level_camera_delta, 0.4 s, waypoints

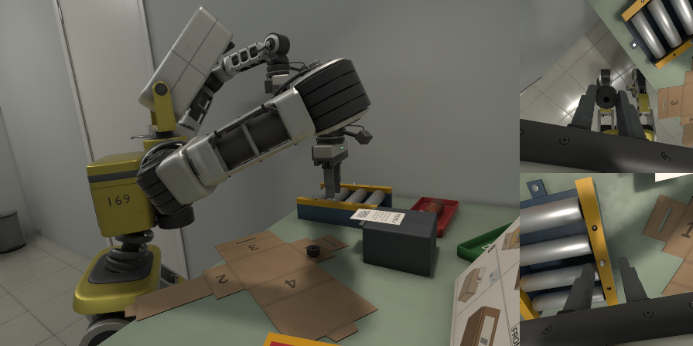R 162 211 688, 0 100 0, -55 1 -84, 33. L 65 31 899, 0 100 0, 3 0 -100, 26. Base. Camera 301, -2 21 98, 100 9 0

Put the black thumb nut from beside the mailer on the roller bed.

R460482427499453500506 L500500500500500500497 B500500500
